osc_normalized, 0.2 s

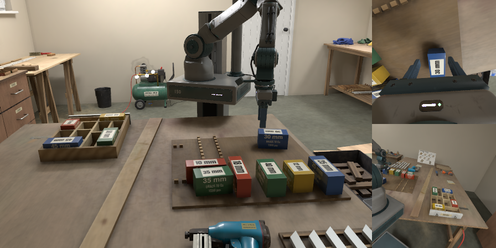R 401 382 111, 0 -1 -100, -96 -27 1, 72. Base. Camera 1479 575 485, -86 -39 -34, -41 91 -3

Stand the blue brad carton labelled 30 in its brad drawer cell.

[-0.071, 0.154, -0.002, 0.000, -0.001, -0.020, -0.30, 0.000, 0.000, 0.000]
